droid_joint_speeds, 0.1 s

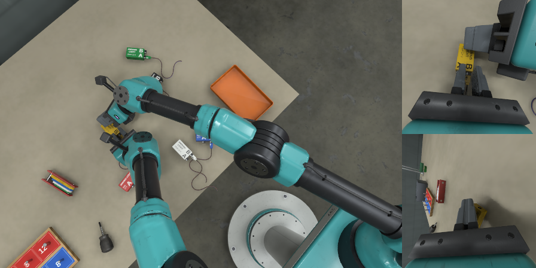R joints -13 85 25 40 46 151, 894 108 842, 35 78 -51, 43 -62 -66, 0. L joints -9 60 80 47 -21 122, 825 110 827, 81 -7 -58, -8 -100 0, 16. Camera 538 47 1715, 11 -13 -99, -75 -67 1

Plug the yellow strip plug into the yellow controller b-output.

[0.00, -0.02, 0.01, 0.00, 0.01, 0.00, 1.00, 0.00, -0.02, 0.03, -0.02, -0.01, 0.02, 0.80]
